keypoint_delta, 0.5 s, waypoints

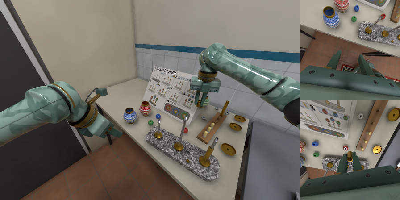R 240 270 410, 1 100 0, 96 -1 -29, 15. L -139 300 263, 31 87 38, 78 -1 -62, 54. Base. Head -8 32. Camera 461, 0 53 85, 100 0 0

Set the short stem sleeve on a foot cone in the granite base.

R310511425512500495483501504 L500500500 B500500500
